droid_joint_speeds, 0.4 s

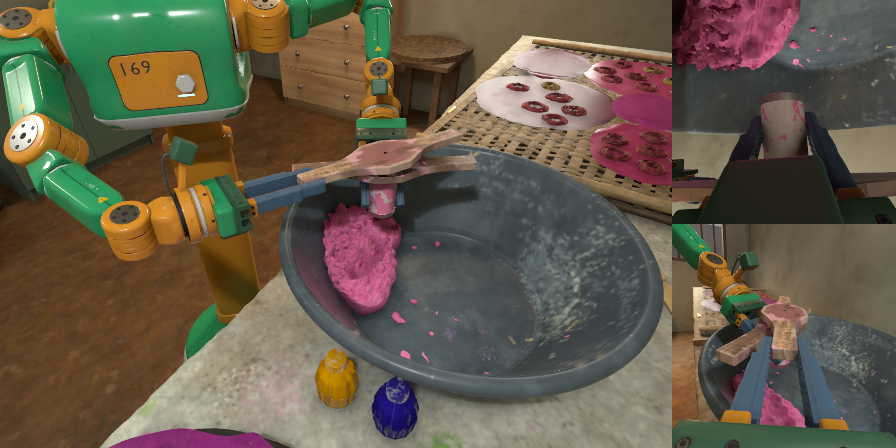R joints 63 -6 -69 39 -33 65 -98, 360 202 237, -29 96 -4, 96 29 2, 25. L joints 69 122 -106 133 -22 0 -84, 331 318 166, 82 -20 -54, 23 97 -1, 43. Torso joints 738. Camera 825 144 537, -76 15 -63, 21 98 -2

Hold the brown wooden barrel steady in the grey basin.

[-0.01, -0.04, 0.01, -0.09, 0.00, 0.04, -0.05, 1.00, 0.00, 0.00, 0.00, 0.00, 0.00, 0.00, 0.00, 0.59, 0.000]
